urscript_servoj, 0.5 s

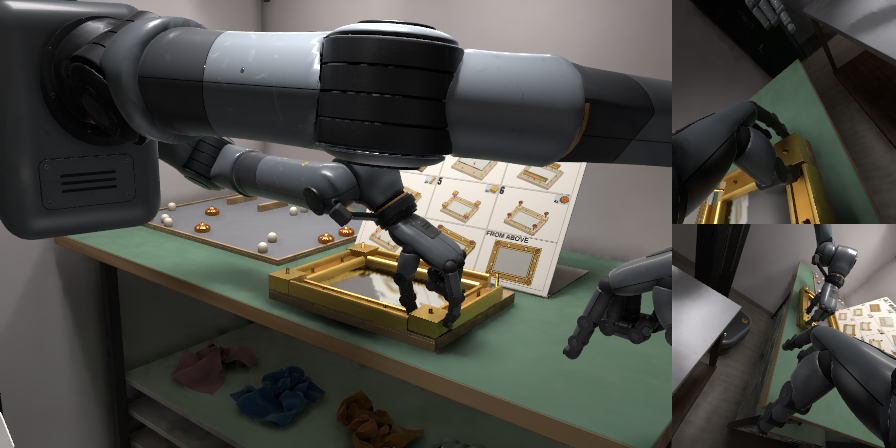R joints 33 87 -38 70 128 -94 -104, 456 -526 104, -1 1 -100, -10 100 1, 71, tips 17 -13 122, 29 105 124, 6 43 75, -13 40 67. L joints 56 13 -72 95 34 -61 29, 473 -214 48, 8 3 -100, -47 88 -1, 24, tips 17 -19 123, 26 -73 125, 6 -45 64, -14 -43 56. Torso joints 626. Base. Camera -112 -860 393, 53 81 -25, 84 -55 1
servoj([0.5811, 1.5119, -0.6628, 1.2271, 2.2344, -1.6462, -1.8235]) # right
rq_move(68) # right
set_thumb([0.017, -0.013, 0.122]) # right
set_index([0.029, 0.105, 0.124]) # right
set_middle([0.006, 0.043, 0.075]) # right
set_ring([-0.013, 0.040, 0.067]) # right
servoj([0.9764, 0.2241, -1.2569, 1.6633, 0.6013, -1.0712, 0.5111]) # left
rq_move(192) # left
set_thumb([0.017, -0.019, 0.123]) # left
set_index([0.026, -0.073, 0.125]) # left
set_middle([0.006, -0.045, 0.064]) # left
set_ring([-0.014, -0.043, 0.056]) # left
set_torso([0.626])
set_base([0.000, 0.000, 0.0000])

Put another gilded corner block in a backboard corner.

servoj([0.5803, 1.5131, -0.6626, 1.2287, 2.2351, -1.6453, -1.8234]) # right
rq_move(69) # right
servoj([0.9999, 0.2364, -1.2225, 1.7069, 0.6274, -1.1234, 0.5186]) # left
rq_move(177) # left
set_thumb([0.017, -0.014, 0.124]) # left
set_index([0.026, -0.077, 0.125]) # left
set_ring([-0.013, -0.043, 0.056]) # left
set_base([0.000, 0.000, 0.0001])
